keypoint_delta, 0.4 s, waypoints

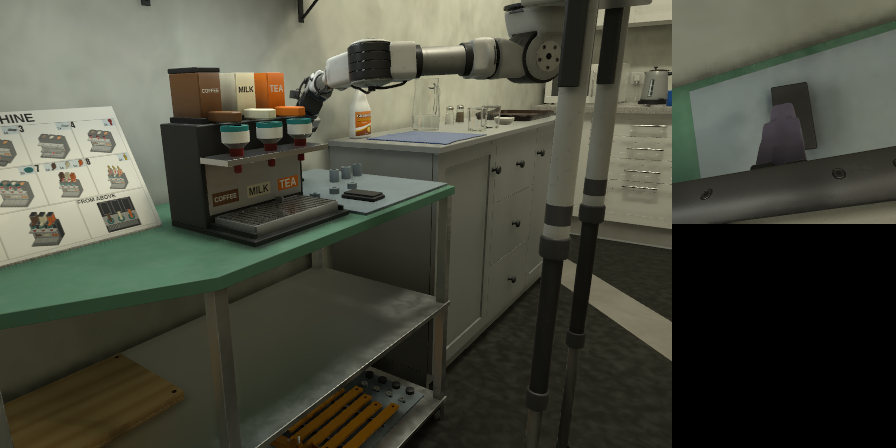R -151 183 1519, -46 77 44, 68 -1 74, 0. Base. Camera 1103, -1 27 96, 100 3 0

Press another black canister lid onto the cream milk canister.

R487541509476498479536498533 B500500500
